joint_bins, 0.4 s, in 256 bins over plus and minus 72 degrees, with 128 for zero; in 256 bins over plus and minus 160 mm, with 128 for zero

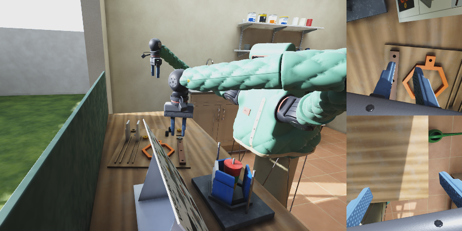R joints 132 80 -101 110 -72 116 -147, 568 -558 1174, 0 0 -100, 0 -100 0, 110. L joints 126 41 -117 112 114 -79 124, 694 146 1032, 0 1 -100, 87 -49 0, 30. Torso joints 530. Camera 991 785 1344, -37 -87 -32, -92 38 3

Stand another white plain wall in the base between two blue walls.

128 128 128 128 128 128 128 255 123 111 131 117 131 131 137 70 128
